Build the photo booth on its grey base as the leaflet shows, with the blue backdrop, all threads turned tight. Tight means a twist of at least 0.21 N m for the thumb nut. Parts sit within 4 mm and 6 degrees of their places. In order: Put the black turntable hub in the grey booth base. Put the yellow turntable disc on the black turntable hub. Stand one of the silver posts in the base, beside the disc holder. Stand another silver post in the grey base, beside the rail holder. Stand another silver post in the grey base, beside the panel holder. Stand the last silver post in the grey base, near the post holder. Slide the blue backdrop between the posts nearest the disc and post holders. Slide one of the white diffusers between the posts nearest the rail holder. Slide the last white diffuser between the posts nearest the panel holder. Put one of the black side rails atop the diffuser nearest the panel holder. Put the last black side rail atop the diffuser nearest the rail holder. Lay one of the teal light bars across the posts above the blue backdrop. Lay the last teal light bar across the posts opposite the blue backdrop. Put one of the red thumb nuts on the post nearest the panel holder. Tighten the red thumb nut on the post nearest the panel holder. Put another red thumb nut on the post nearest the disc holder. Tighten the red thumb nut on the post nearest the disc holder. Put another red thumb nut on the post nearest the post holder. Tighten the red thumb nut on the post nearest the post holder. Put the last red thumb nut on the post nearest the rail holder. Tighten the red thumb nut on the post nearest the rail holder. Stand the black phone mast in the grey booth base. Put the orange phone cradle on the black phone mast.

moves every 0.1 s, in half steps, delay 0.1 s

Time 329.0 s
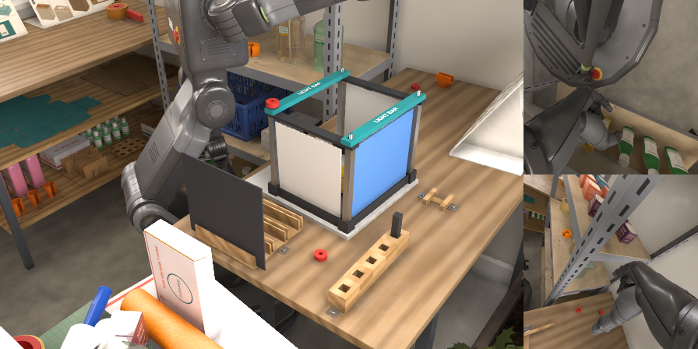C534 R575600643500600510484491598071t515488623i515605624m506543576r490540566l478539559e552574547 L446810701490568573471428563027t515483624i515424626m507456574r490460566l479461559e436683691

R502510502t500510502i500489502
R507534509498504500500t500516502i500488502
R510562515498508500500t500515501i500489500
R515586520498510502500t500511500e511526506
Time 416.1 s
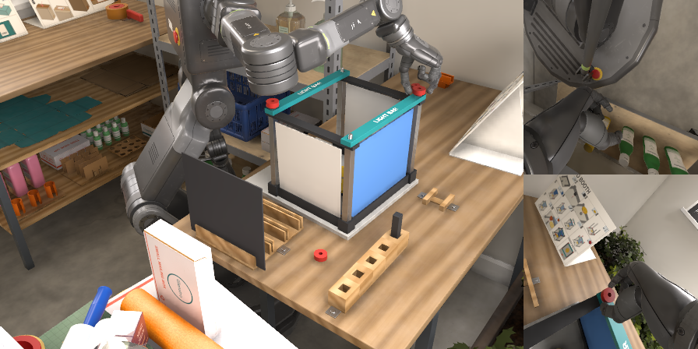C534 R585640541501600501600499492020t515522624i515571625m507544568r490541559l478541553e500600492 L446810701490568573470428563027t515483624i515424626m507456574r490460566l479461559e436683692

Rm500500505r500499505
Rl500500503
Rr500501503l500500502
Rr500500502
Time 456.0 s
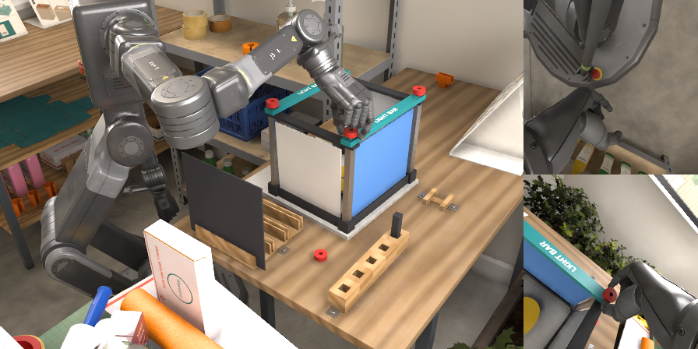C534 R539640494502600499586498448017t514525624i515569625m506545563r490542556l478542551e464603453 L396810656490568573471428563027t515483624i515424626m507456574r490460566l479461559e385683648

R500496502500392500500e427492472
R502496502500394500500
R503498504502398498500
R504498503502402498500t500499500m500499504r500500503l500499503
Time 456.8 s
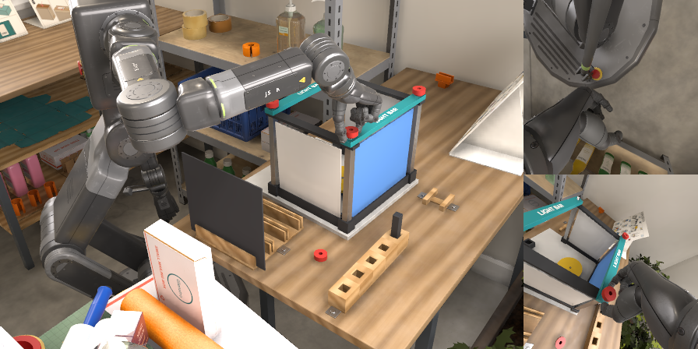C534 R539640494500600502566498575019t514523624i515571625m506544567r490542559l478540554e452602448 L396810656490568573471428563027t515483624i515424626m507456574r490460566l479461559e385684648

R501498504500388498500m500500502r500501503l501499504e586506536
R501498504500386498500m500500506r500499505l500499503 Le503498494
R501498504500396500500t501504500i500496500e590500550
R501500504500412502500m500500504l500500501
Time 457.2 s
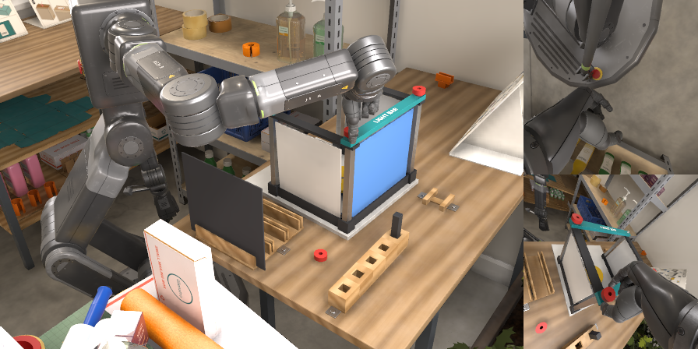C534 R539640494500600503496497600019t514523624i515571625m506544572r490541565l479539559e467603455 L396810656490568573471428563027t515483624i515424626m507456574r490460566l479461559e385683647

R500498502498460502500i500496500
R500500502498516502500t500501500i500499500
R498500500498568500500t500506499i501495499m500500498r500500498l500500498
R498500500498598500500t500508498i501493498m500500497r500500497l501500497
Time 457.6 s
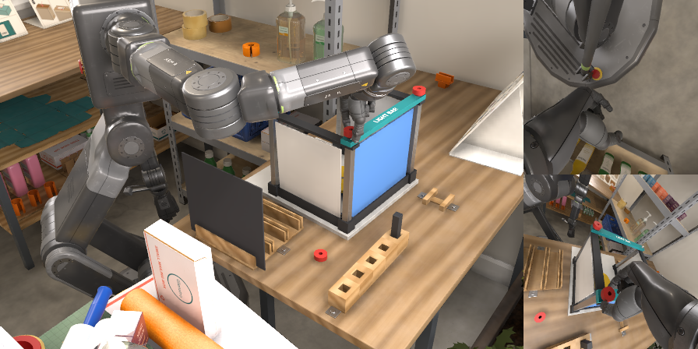C534 R539640495499600503481497598015t515526624i515567625m506544574r490541566l479539559e475603460 L396810656490568573471428563027t515483624i515424626m507456574r490460566l479461559e385683647

R498500500498610500500t501509498i501493498m500500497
R499498504500614500500t502509498i501492498m500500497r500500497l501501497
R499498504500610500500t503509498i501491498m500500497r500500497
R499498504500608500500m500500497l500500498e433496475
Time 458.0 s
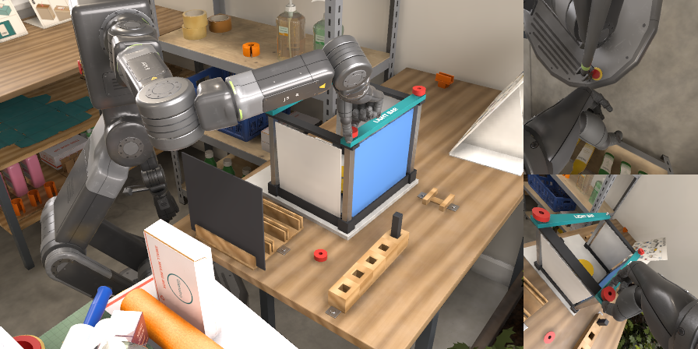C534 R539640494500600502551498586012t514527624i516566625m506544570r490541562l479540555e459602451 L396810656490568573471428563027t515483624i515424626m507456574r490460566l479461559e385683647

R501498504500602498500t503512497i501489497m500500497r500500497l500500498
R501498506500598498500m500500497l500500498
R501498506500596500500
R501498506500600500500t504512497m500500497r499501498l500501498
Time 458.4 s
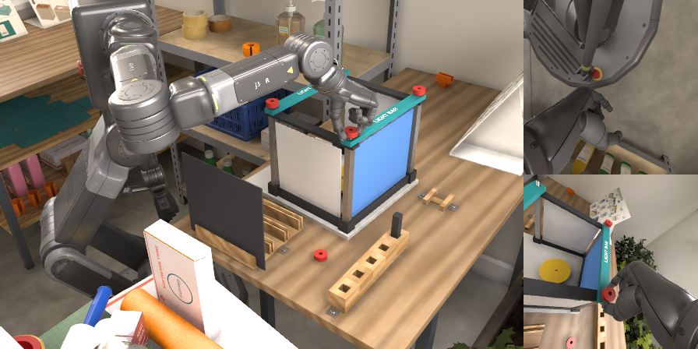C534 R539640494501600501594498534012t514528624i515565625m506544566r491541559l479540553e449601447 L396810656490568573471428563027t515483624i515424626m507456574r490460566l479461559e385684648

R501498506498602500500
R501498506498608500500
R503498504498612500500t503510498i501491498m500501499r500501499l500501499
R503498504498604500500t501504499i500496499l500501500e586512536
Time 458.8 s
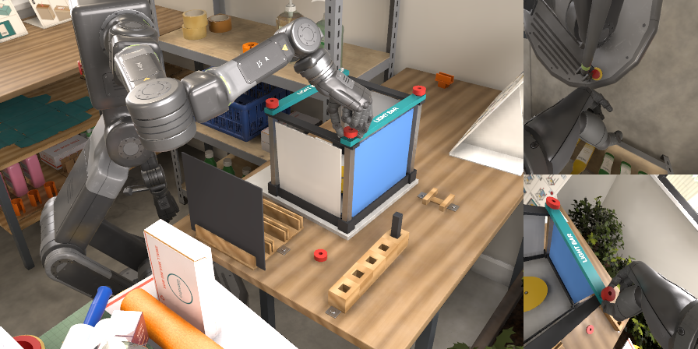C534 R539640494501600500594499465012t514528624i515565625m506544563r490541557l478541551e455602449 L396810656490568573471428563027t515483624i515424626m507456574r490460566l479461559e385683648

R503498504498586500500t499500500i500501500m500500501r500500501l500500501 Le503500496
R503498504498536500500t500499500i500501500r500499501l500499501
R502498502498480500500t500498500i500502500
R500496500498430500500t501498500
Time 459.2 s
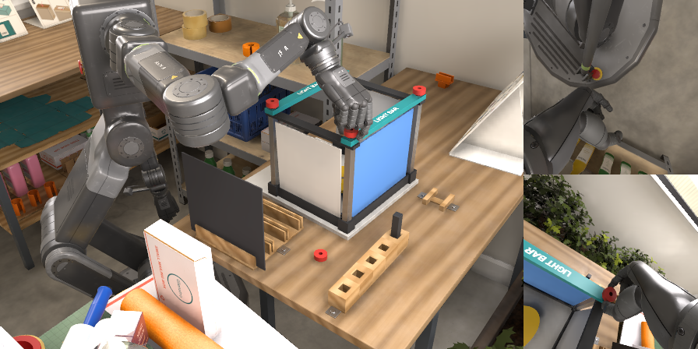C534 R539640495501600499571499430015t513526624i515567625m506544564r490541558l478541552e468604455 L396810656490568573471428563027t515483624i515424626m507456574r490460566l479461559e385683648

R498498500498402500500
R500498502500392500500
R502498502500392498500e429492474
R504498503502396498500
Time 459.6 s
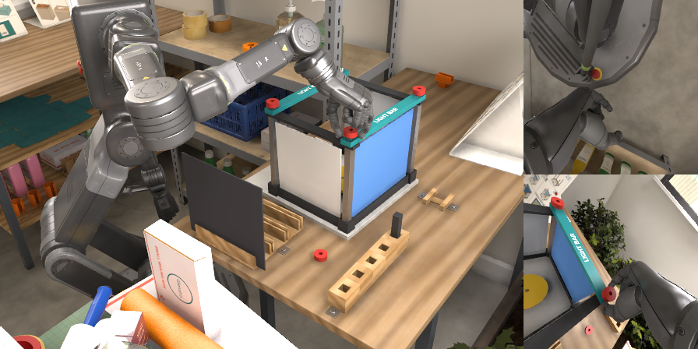C534 R539640494501600499599499487017t514525624i515569625m506544564r490541558l478541552e455601449 L395810656490568573471428563027t515483624i515424626m507456574r490460566l479461559e385683648

R504498503502402498500m500500501r500500501
R502496502502402498500t500499500i500501500m500499505r500499504l501498502
R502498502502402498500t501498500i500502500m500500506l501499505
R502498502502400498500m500500506r500500504
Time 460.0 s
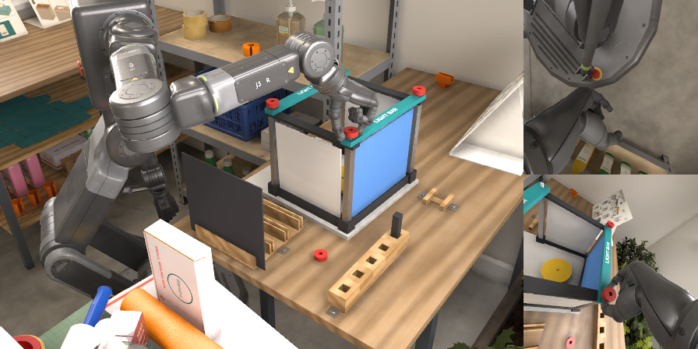C534 R539640494501600501585498552017t514524624i515569625m506543567r490540560l478539553e449601447 L395810656490568573471428563027t515483624i515424626m507456574r490460566l479461559e384684649

R504498503500396500500m500500504r500501503
R504498503500390500500m500500502r500500502l500500502
R503498504500386500500m500500502r500500502e590508538
R501500504500386500500t500501501m500500502r500500502l500500502
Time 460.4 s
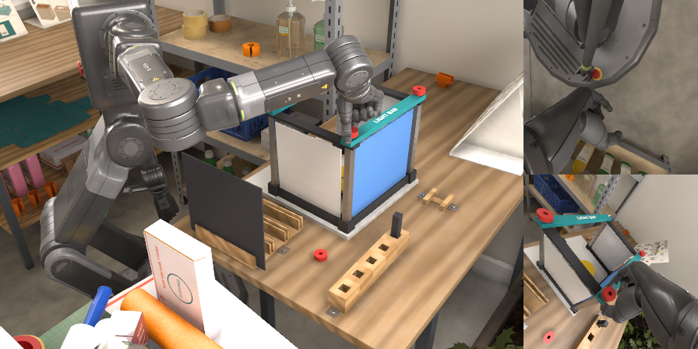C534 R539640494500600502531498595019t515523624i515571625m507543572r490540564l479539558e459603451 L396810656490568573471428563027t515483624i515424626m507456574r490460566l479461559e384684648

R501498504500398500500t500503501i500496501r500500502e588500550
R501500504500416500500t500504500i500496500
R500496502498448500500t500504500i500495500
Rt500505499i500496499
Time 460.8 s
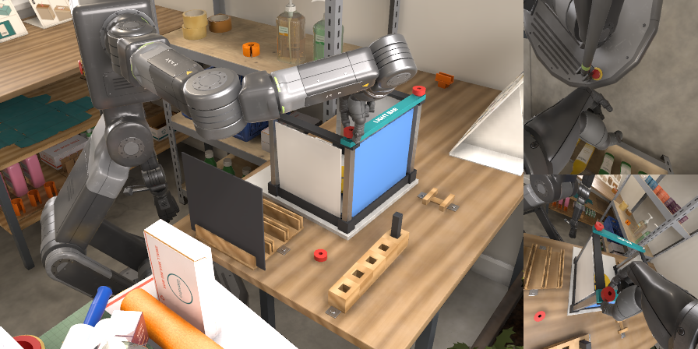C534 R539640494499600504467496594015t515525625i515568625m507543574r490540566l478539559e476603460 L396810656490568573471428563027t515483624i515424626m507456574r490460566l479461559e385683648

Rt501510498i501492498m500500498r500500498l501500498
Rt501514497i502488497m500500497r500500497
Rt501513497m500500497r500500497l501500497
R501498504500506500500t501513497i502488497m500500497r500500497
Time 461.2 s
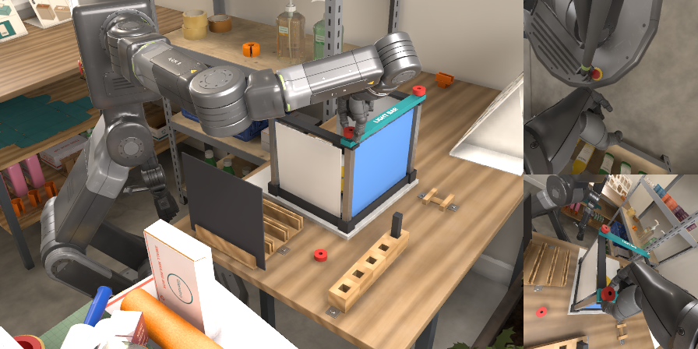C534 R539640494499600503463497593012t515527624i515566625m507543571r490540564l479539557e478603462 L396810656490568573471428563027t515483624i515424626m507456574r490460566l479461559e385683648

R501500504500520500500t501512497i501489497m500500497r500500497l500500498
R500500502500546500500t501511497i501491497m500500497r500500497l500500498
R500500502500580500500t501509498i501492498m500500497r500500497l500500498
R500500502500606500500i501493499m500500497r500500497l500501498
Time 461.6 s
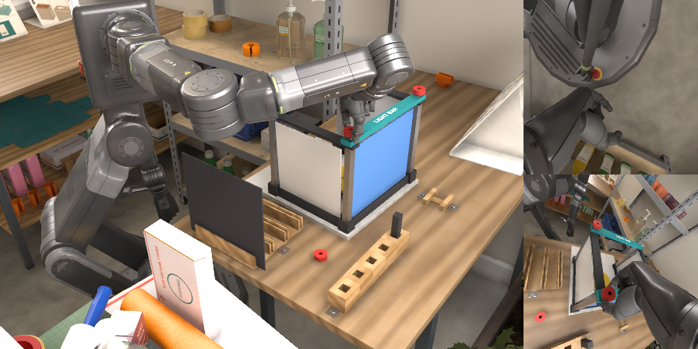C534 R539640494500600502483498598012t514527624i516566625m507543568r490540560l479539555e475603459 L396810656490568573471428563027t515483624i515424626m507456574r490460566l479461559e385683648

R500498502500618500500t502510497i501491498m500500497l500501498
R500498502500616500500r500501498l500501498
R499500504500608500500t503509498i500492498m500501498
R501500504500604500500t503508498i500493498l500501499
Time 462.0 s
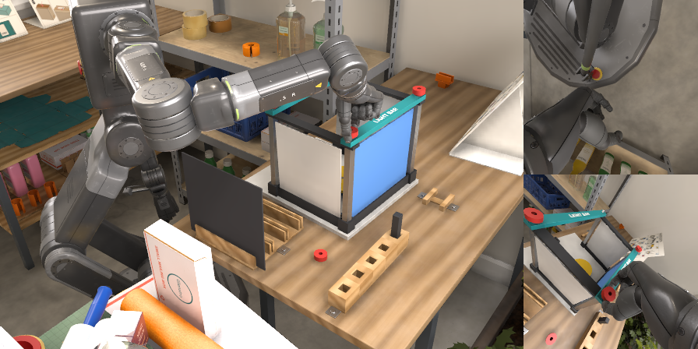C534 R539640494501600502556498583012t514527624i516566625m507543564r490541558l478541552e457602450 L395810656490568573471428563027t515483624i515424626m507456574r490460566l479461559e385683648

R501498504500600498500t504509498i501492498m500501499r499501499l500501499e457496486
R501498504500598498500m500501499
R501498504500596500500
R501500504500600500500t503511498i501491498r500502499
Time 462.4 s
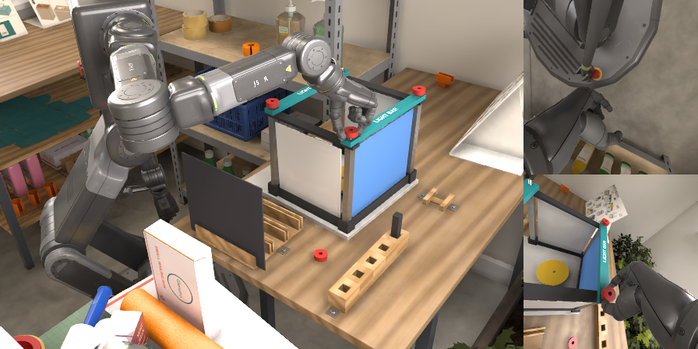C534 R539640494502600501595498530013t514527624i515566625m507545563r490542557l478542551e448601447 L396810656490568573471428563027t515483624i515424626m507456574r490460566l479461559e385684648

R501498504498604500500
R501498504498610500500
R503498504498612502500t502507499i501494499
R503500504498602502500t500501500i500498500r500499500e592512538
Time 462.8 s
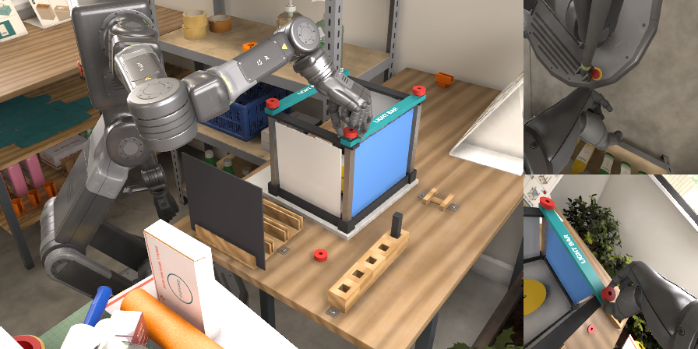C534 R539640494502600500592498460013t514528624i515566625m507545563r490543556l478542551e456602449 L396810656490568573471428563027t515483624i515424626m507456574r490460566l479461559e385683648

R503498504498572502500t500499500i500501500
R502498502498514502500t501498500
R500500500498458502500t501498500i500502500
R498498500498416500500t500497500i500502500
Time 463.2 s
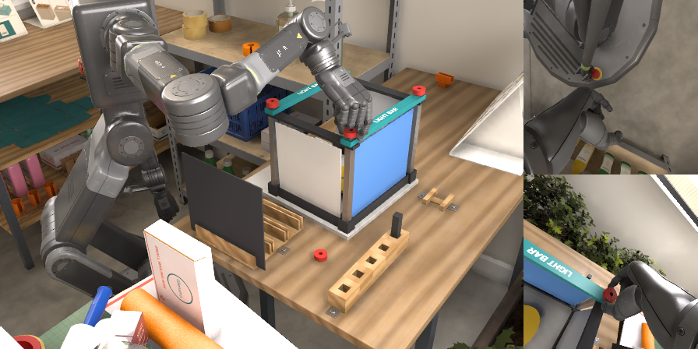C534 R539640495501600499574499433016t514526625i515568625m507545563r490542556l478542551e468603455 L396810656490568573471428563027t515483624i515424626m507456574r490460566l479461559e385683647

R500498502498398500500i500502500
R500498502500392498500t500498500m500499502r500500502l500499501e421490469
R502498502500394498500i500501500m500499504
R504496501502398498500m500499506r500499502l501497503
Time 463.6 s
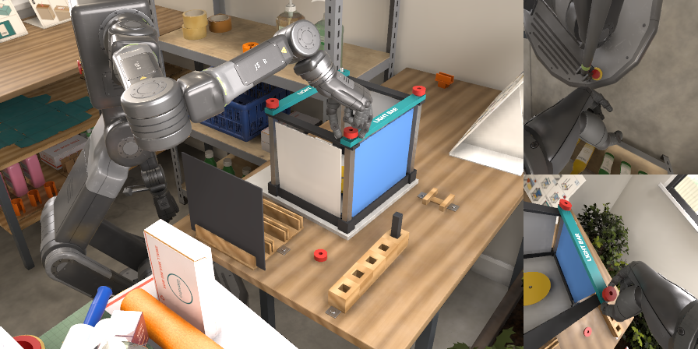C534 R539640494501600500600499494019t514523625i515570625m507544564r490542557l478541551e453601449 L395810656490568573471428563027t515483624i515424626m507456574r490460566l479461559e385683647

R504496501500402498500t501499500i500501500m500500506r500498506l501499505
R504498503502402498500m500500506r500499505l501499503
R504498503502402500500m500500502l500500502
R504498503500398500500m499500502r500500502l500500502
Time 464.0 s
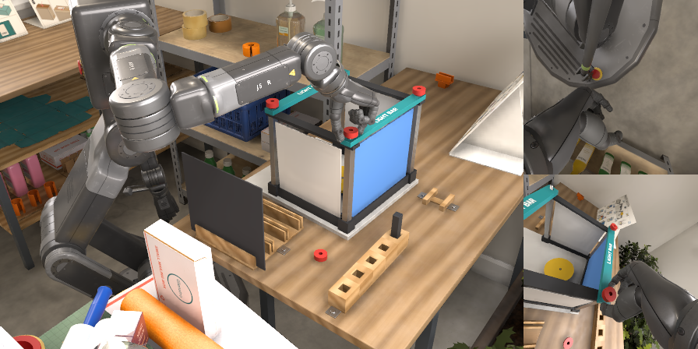C534 R539640494501600501582498557020t515522625i515571625m507544571r490541562l479539556e449601447 L396810656490568573471428563027t515483624i515424626m507456574r490460566l479461559e385683648

R504498503500392498500m499500502r500500502
R502498502500388498500r500500502
R501498504500384500500m500500502r500500502l500500502e595510543
R501498504500392500500t500505500i500495500
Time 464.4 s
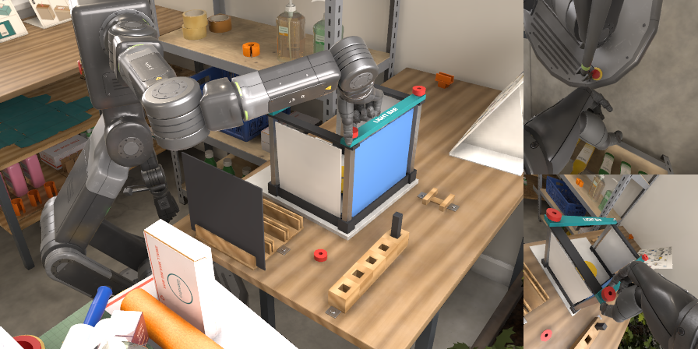C534 R539640494501600502523497597020t515522625i515571626m506544573r490541565l478539558e461603452 L396810656490568573471428563027t515483624i515424626m507456574r490460566l479461559e385683648

R501498504500404500500t500504499i500496499
R502500502500438502500t500501500i500498500e556496536
R500500502498494502500t500501500i500499500
R500500502496548501500t500506499i500494499m500500499r500500499
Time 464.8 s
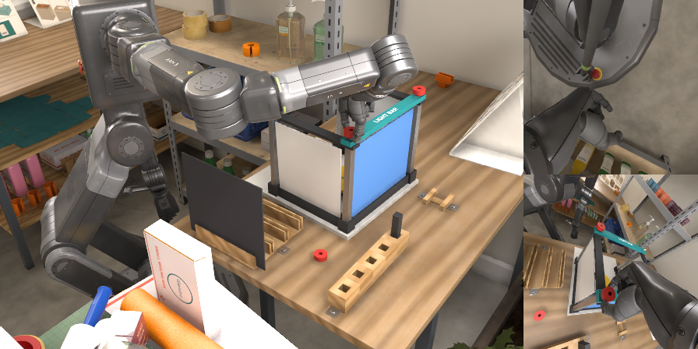C534 R539640494499600504469496595016t515525624i515568625m506543574r490540566l478539559e476604460 L396810656490568573471428563027t515483624i515424626m507456574r490460566l479461559e385683647

R498500500498586502500t501511497i501489497m500500497r500500497l501500497
R498498500500606500500t501513497i501488497
R498498502500616500500m500500497r500500497
R499498504500614500500m500500497r500500497l501501498
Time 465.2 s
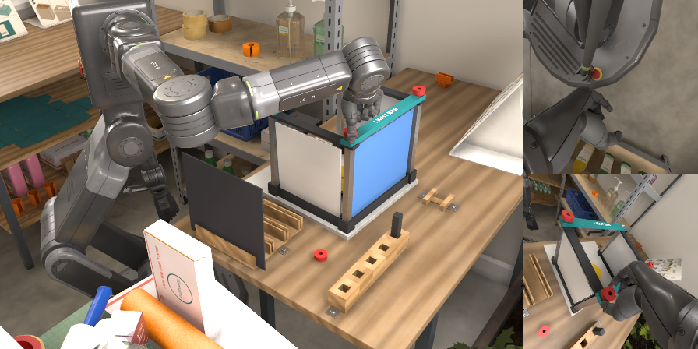C534 R539640494500600502527498596012t514528624i515565625m506544571r490540563l479539557e465603453 L396810656490568573471428563027t515483624i515424626m507456574r490460566l479461559e385683648

R501498504500608500500t503511497i502489497m500500497l501501498
R501498504500604498500m500500497r500500497l500501498
R501498506498598498500
R501498506498596498500i501490497m500500497r500501497l500500498
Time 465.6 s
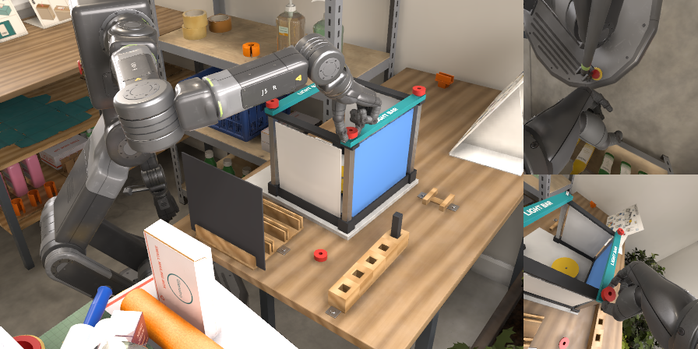C534 R539640494501600502584498554012t513527624i516565625m506544567r490540560l479540554e450601448 L396810656490568573471428563027t515483624i515424626m507456574r490460566l479461559e385683648

R501498506500598500500
R501498504500602500500t504512497m500500497r500501498l500501498
R501498504498606500500
R503498506498612500500m500501498r499501499l500501499
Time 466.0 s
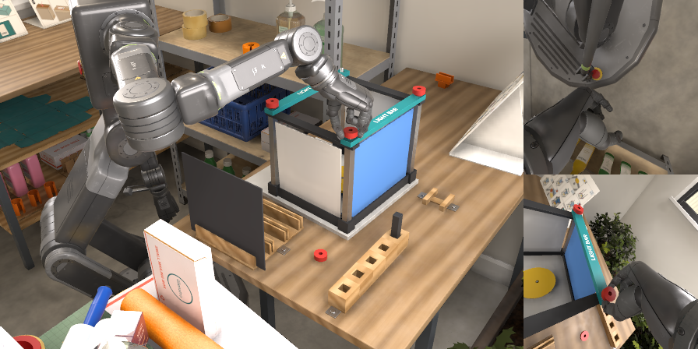C534 R539640494501600501600499491012t514528624i515565625m506544564r490541557l479541552e451601448 L396810656490568573471428563027t515483624i515424626m507456574r490460566l479461559e385683648

R503496506498608500500t502506499i501494499m500501500r500501500
R503496504498594500500t499501500i500499500m500500501r500500501l500499501e586510538
R502498502500500500500t499499500i500501500 Le500500500
Rt500499500i500502500r500499500
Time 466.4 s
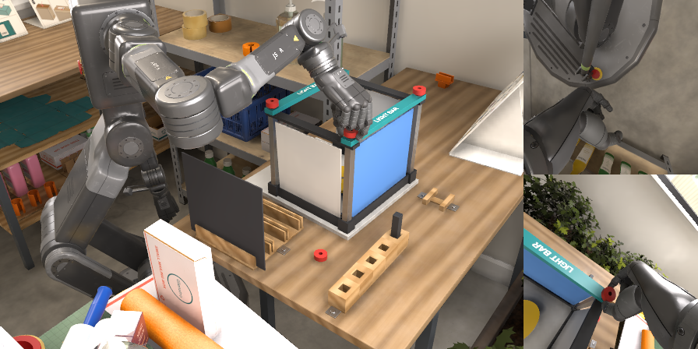C534 R539640494501600500574499432014t513527624i515566625m506544564r490542557l478541552e466604454 L396810656490568573471428563027t515483624i515424626m507456574r490460566l479461559e385683647

Rt501498500i500502500
R499498504t500498500
Ri500501500
Rt500501500i500499500
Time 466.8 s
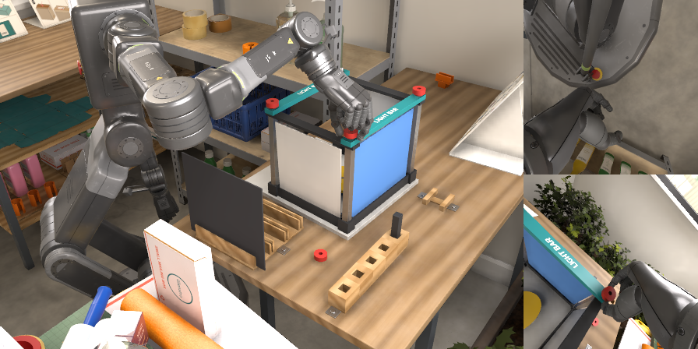C534 R539640494501600500585499447017t513525624i515569625m506544564r490541557l478540552e462603452 L395810656490568573471428563027t515483624i515424626m507456574r490460566l479461559e385683648

Rt500498500i500501500m500500501r500500501
Rt501498500i500502500m500499505r500500502l500500502
Rm500500506r500499506l501498503
Ri500502500m500500506l501499505
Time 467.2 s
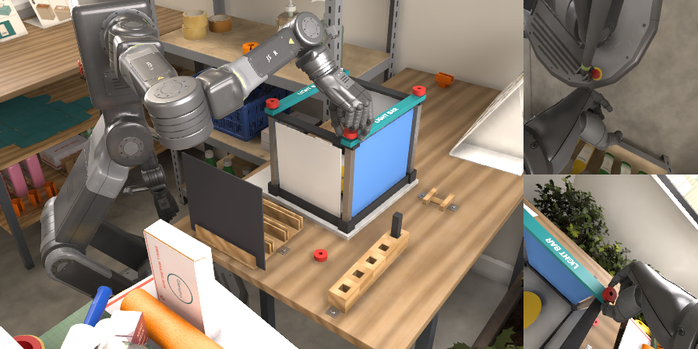C534 R539640494501600500585499447019t514523624i515570625m506543567r490541559l478540554e462603452 L396810656490568573471428563027t515483624i515424626m507456574r490460566l479461559e385683648

Rt501499500m500500502r500500503
Rm500500502r500500502l500500503
Rm500500502r500500502
Rl500500502
Rm500500502r500500502
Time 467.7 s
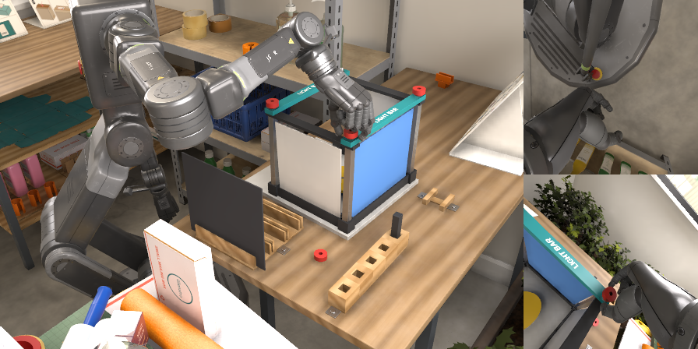C534 R539640494501600500585499447020t515522624i515572625m506543573r491540565l479539559e462603452 L396810656490568573471428563027t515483624i515424626m507456574r490460566l479461559e385683648

hold
R502498502498500500500t500505500i500496500r499500500l500500499
R504496503496498499500t500500501i500501500r499500500l501500500
R504496503496486499500t500504500i500496500r500500499l500500499
R502498502498470500500t500498500i500501500r500500501l500500501
R500500502500438500500
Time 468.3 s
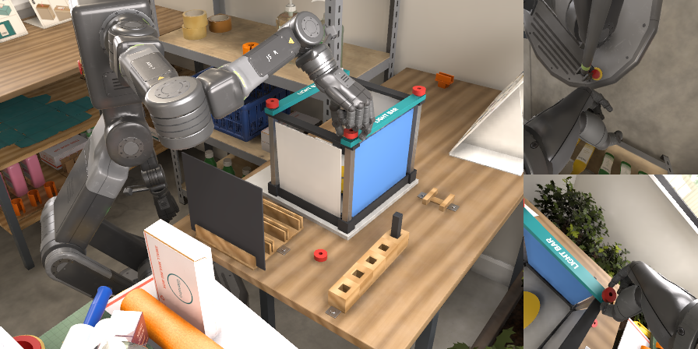C534 R539640494502600498587498450018t515524625i515571625m506543574r490540566l479539559e462603452 L396810656490568573471428563027t515483624i515424626m507456574r490460566l479461559e385683648

R500498502502414500500
R500498500502402500500
R502498500500402500500r500500499l500500499
R504498503500404498500
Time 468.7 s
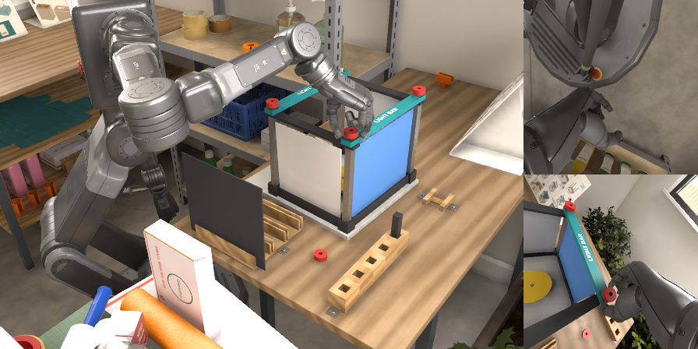C534 R539640494501600500600499499020t515522624i515571625m506543574r490540567l478539560e451601448 L396810656490568573471428563027t515483624i515424626m507456574r490460566l479461559e385683648

R504496503502404498500
R501498504502402500500i500499500
R499498506502400500500
R499500510500396500500
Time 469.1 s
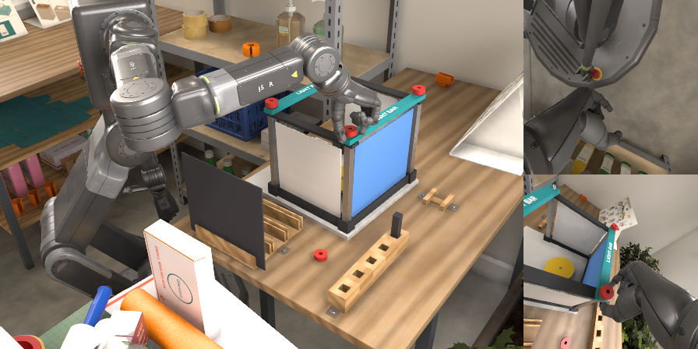C534 R540640493502600501580498560021t515522624i514573625m506543574r490540566l478539559e450601448 L396810656490568573471428563027t515483624i515424626m507456574r490460566l479461559e385683648

R494502515500392502500i501497500
R489502521499388504500i502496500
R485502520499388506500
R484502516499396506500t500505500i500499501
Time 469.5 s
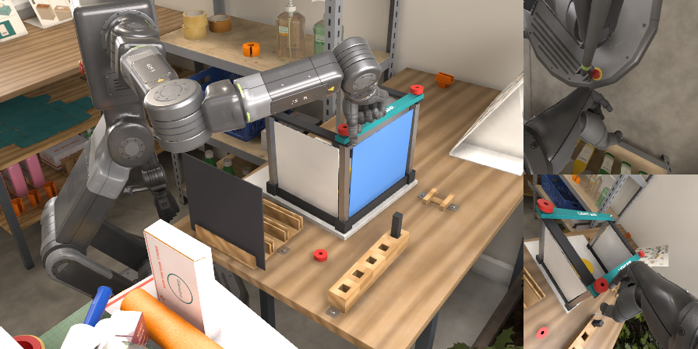C534 R541640492503600502525497597017t515522624i515567625m506543574r490540566l478539559e463603452 L396810656490568573471428563027t515483624i515424626m507456574r490460566l479461559e385683648

R493500505498412502500
R500500498498440502500
R502502498498470502500t501504499i501495499l501500500
Rt500501500i500498499
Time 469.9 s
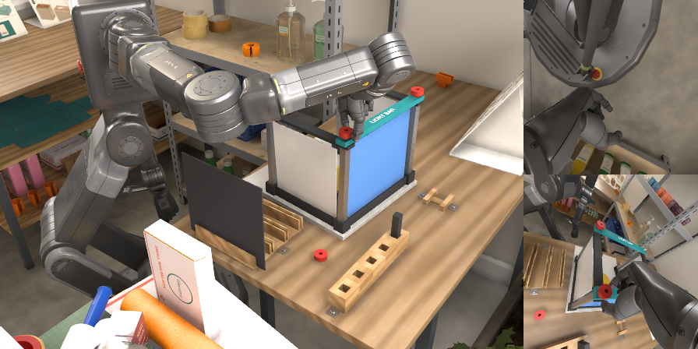C534 R539640495500600503466497594013t515527624i515567626m506543574r490540566l478539559e478606461 L395810656490568573471428563027t515483624i515424626m507456574r490460566l479461559e385683648

hold
hold
hold
R502498502500502500500i500499500
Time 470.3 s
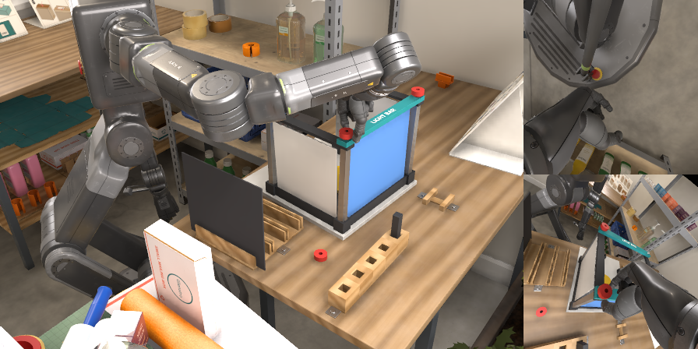C534 R539640494499600502463498593012t515528624i515566625m506543574r490540566l479539559e479606462 L396810656490568573471428563027t515483624i515424626m507456574r490460566l479461559e385683648

R502498502500514500500
R502498502500534500500
R500500500500568500500
R500498500500598500500
